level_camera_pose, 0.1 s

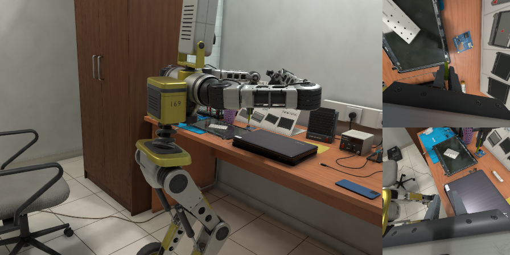R 324 323 1482, -35 71 61, 87 0 49, 30. L 362 450 1843, -2 100 2, 95 1 30, 10. Base. Camera 1320, 1 29 96, 100 -4 0
R581581620465571561587500549030 L590613711498600502595501530010 B500500500

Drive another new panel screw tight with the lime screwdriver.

L591612711498600502567500574000
